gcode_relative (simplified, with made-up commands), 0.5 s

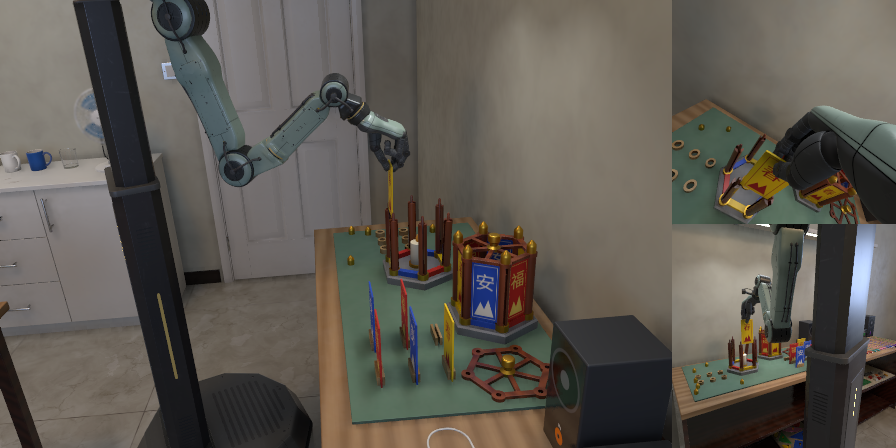R 534 -248 344, 11 6 -99, 92 -39 8, 0, tips 20 46 148, 32 63 150, 9 63 149, -14 51 67. Base. Camera -174 -1520 774, 36 85 -38, 91 -41 -7

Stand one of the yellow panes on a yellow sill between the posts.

G91 G1 X0.1 Y-0.6 Z-10.1
